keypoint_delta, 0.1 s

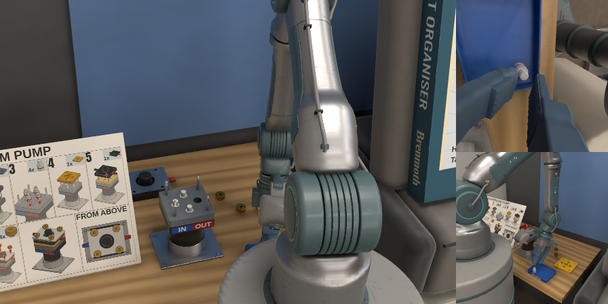R 140 1015 1039, -1 94 -35, -2 -35 -94, 18. Base. Camera 1086, 3 59 81, 100 -5 0

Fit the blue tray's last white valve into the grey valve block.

R500501499499500503499501502 B500500500
